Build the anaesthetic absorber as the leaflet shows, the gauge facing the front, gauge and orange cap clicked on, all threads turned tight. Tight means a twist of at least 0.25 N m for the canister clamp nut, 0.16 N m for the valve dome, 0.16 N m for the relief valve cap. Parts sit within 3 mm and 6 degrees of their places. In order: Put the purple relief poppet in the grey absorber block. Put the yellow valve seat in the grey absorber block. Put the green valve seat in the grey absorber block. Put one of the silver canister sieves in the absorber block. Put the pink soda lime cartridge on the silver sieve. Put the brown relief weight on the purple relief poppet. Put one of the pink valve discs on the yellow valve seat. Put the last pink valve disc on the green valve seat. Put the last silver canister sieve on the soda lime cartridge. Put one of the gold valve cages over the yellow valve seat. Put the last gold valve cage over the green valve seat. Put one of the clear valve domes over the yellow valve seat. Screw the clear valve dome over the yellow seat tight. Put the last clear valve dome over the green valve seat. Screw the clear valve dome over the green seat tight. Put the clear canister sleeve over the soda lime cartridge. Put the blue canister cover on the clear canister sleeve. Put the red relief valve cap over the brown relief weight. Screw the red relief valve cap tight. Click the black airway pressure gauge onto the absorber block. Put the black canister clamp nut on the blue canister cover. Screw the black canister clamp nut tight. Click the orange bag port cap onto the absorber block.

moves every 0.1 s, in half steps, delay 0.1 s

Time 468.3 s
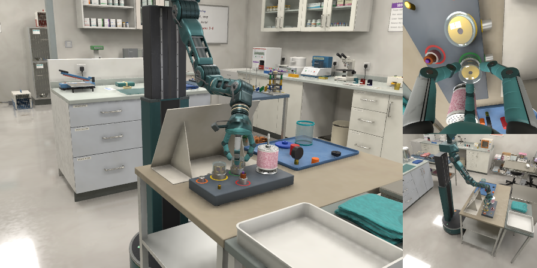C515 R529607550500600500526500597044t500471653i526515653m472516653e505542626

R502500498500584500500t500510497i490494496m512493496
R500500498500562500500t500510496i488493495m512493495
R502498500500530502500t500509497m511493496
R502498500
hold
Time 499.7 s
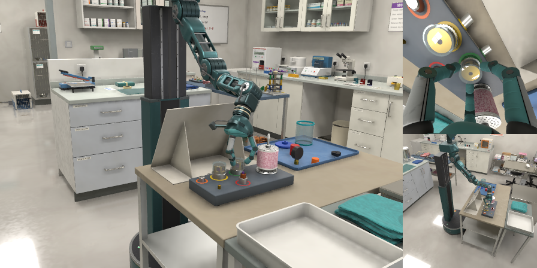C515 R529609550500600500560500580045t500471652i527516653m473516652e509536621

Rt500515494i479488490m520488490
R500498498500506500500t500513495
R500498498500512500500m519489491
R500498498500514500500
R500498500500514500500
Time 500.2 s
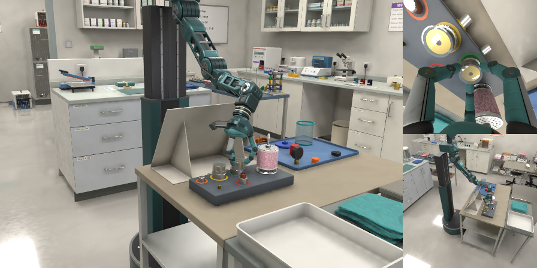C515 R529609550500600500562500578041t500472651i526515652m474515651e510535620

hold
hold
Rt500510496i482490492m516491493
Rt500504499i492496498m507496498
Rt500499500i501500500m499500500
Rt500499500
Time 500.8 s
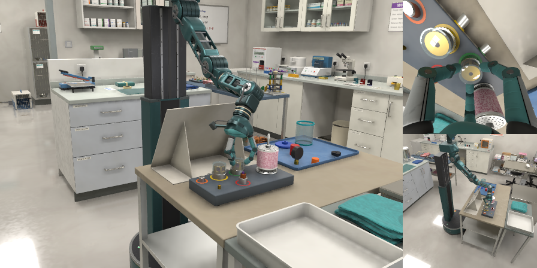C515 R529609550500600500566500575042t500472651i526515652m474515652e510534619

Rt500498500i501501500m499501500
R500500500t500498500i501501500m499501500
Rt500495500i503502500m496502500
Rt500494501i505503500m496503500
Rt500494501i504502500
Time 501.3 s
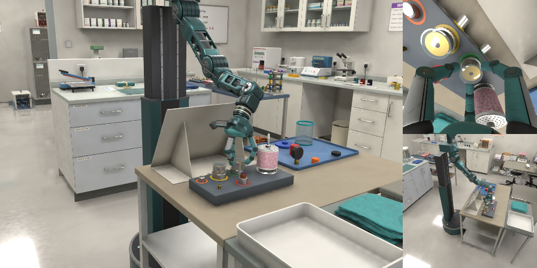C515 R529609550500600500568500574050t500468651i530517652m471517652e511533619

hold
hold
Rt500499500
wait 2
R500482500
R500462500t500496500i503502500m497502500
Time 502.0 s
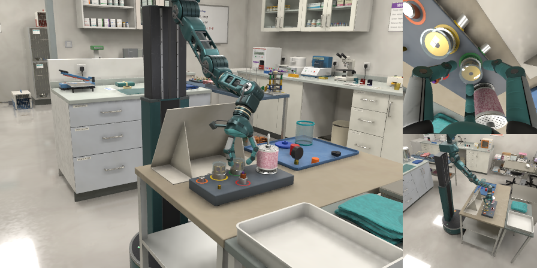C515 R529608550500600500568500574058t500463652i533519652m468519652e511533619

R500438500t500491500i507504500m492505500
R502422502t500486500i512507500m487507500
R512410509500496500500t500483500i515508500m485509500
R525414519500490500500
R548428537500478500500m493504500
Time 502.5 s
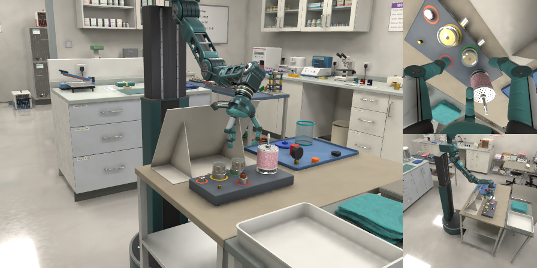C515 R531589551500600500566500575089t500447652i545526653m455526652e510536621

R567444550502470500500t500498500
R580464563502464502500
R584482567500462500500
R584494571500460500500
R582498571500460500500
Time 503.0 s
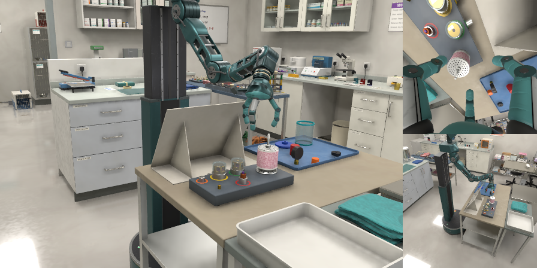C515 R550578566500600499541500591098t500443652i549529652m450529652e516540630

R578502573502462500500
R578504575502462500500
R576504579502460498500
R574502578500460498500
R573504580500462500500
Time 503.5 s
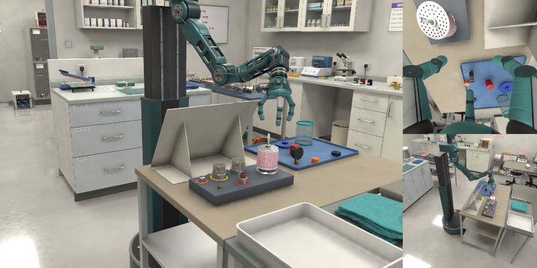C515 R571579586500600500505500600098t500443652i549529652m450529652e522543641

R571504580500462500500
R569504582500462498500
R567504586502460498500
R565502586502460500500
R565502588500462500500
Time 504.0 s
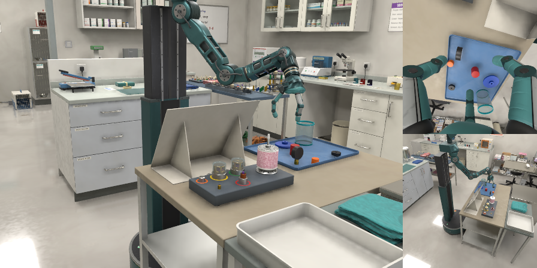C515 R589580608500600500469500595098t500443652i549529652m450529652e528544651

R563502590500462498500
R561504594502460498500
R559504594502462500500
R557504595500462500500
R554502597500460498500
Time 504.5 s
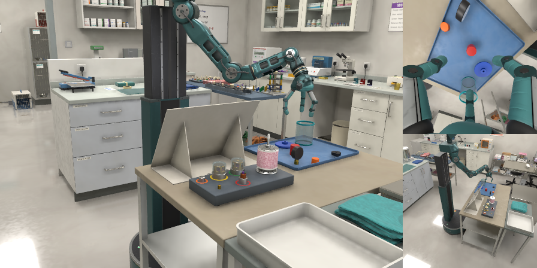C515 R606581633499600500438500578098t500443652i549529652m450529652e533543661

R552504601500460498500
R550508601502462500500
R548514601502464500500
R544524599500464498500
R539534592500466498500
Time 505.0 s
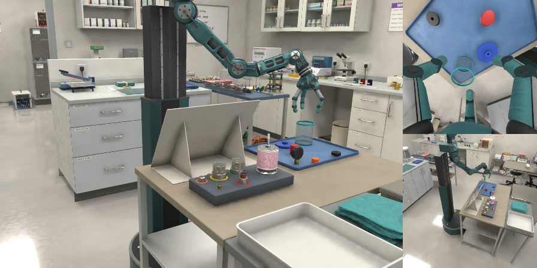C515 R619583660499600500414499552098t500443652i549529652m450529652e540538672

R530546574502474500500
R521554551502482498500
R510552529500490498500
R503540512
R502520502
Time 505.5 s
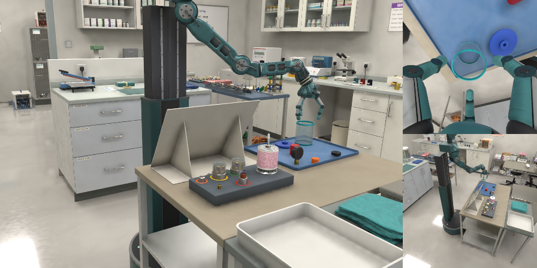C515 R625596675500600500406500535098t500443652i549529652m450529652e543535678

hold
R500500500
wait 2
R500508498
R500518498
R500528500
